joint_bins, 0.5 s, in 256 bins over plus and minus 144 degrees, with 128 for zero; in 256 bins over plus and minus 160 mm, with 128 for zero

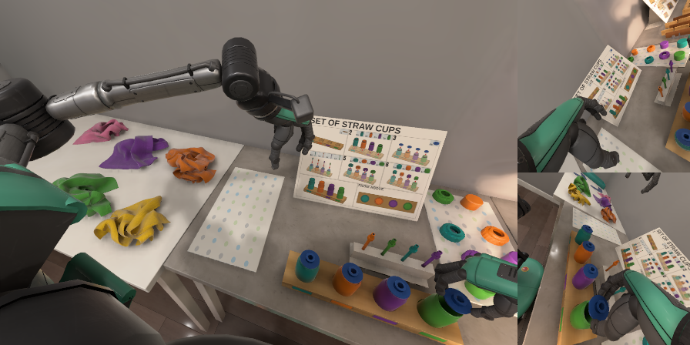R joints 92 79 -115 113 111 -39 -51, 383 -247 141, 0 1 -100, 38 92 1, 40, tips 15 13 124, 24 68 126, 6 68 125, -10 41 57, -22 42 52. L joints 83 65 -73 128 69 -71 42, 430 148 326, 1 -1 -100, -92 39 -1, 68, tips 15 -5 125, 24 -88 125, 6 -88 125, -10 -40 66, -21 -39 60. Torso joints 390. Base. Head 28 42. Camera 80 38 614, 64 34 -68, 46 -89 -1

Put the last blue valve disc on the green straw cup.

127 128 128 127 129 128 127 67 128 128 128 128 128 128 128 128 128 128 128 128 128 128 128 128 128 128 128 128 128 128 179 128 128 128 128 128 128 128 128 128 128 128 128 128 128 128 128 128 128 128 128 128
